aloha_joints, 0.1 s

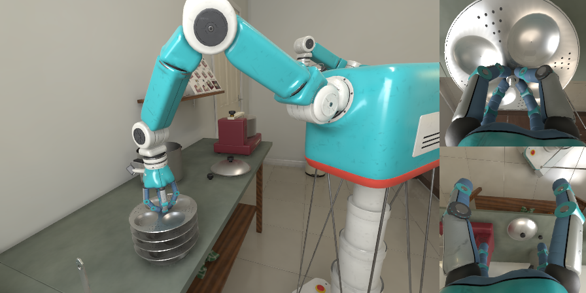R joints 92 36 -48 96 100 -115 -8, 409 -90 383, 0 0 -100, 0 100 0, 126, tips 0 -73 123, 72 0 123, 0 72 123, -72 0 123. L joints 2 127 -59 105 -46 37 -31, 192 649 135, 0 -2 -100, 100 -3 0, 13, tips 0 12 121, 12 0 121, 0 -14 122, -14 0 122. Torso joints 484. Base. Camera -364 736 467, 86 -42 -29, -45 -89 -5
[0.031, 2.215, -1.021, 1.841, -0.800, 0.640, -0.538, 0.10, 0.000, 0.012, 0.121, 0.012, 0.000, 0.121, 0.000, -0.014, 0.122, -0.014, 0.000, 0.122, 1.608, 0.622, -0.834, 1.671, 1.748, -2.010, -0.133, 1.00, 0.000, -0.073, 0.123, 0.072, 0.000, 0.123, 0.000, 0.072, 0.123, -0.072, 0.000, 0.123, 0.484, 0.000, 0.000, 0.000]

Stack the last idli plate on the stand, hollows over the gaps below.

[0.031, 2.215, -1.021, 1.841, -0.800, 0.640, -0.538, 0.14, 0.000, 0.015, 0.121, 0.015, 0.000, 0.121, 0.000, -0.017, 0.122, -0.017, 0.000, 0.122, 1.609, 0.622, -0.834, 1.671, 1.748, -2.010, -0.133, 1.00, 0.000, -0.073, 0.123, 0.072, 0.000, 0.123, 0.000, 0.072, 0.123, -0.072, 0.000, 0.123, 0.484, 0.000, 0.000, 0.000]
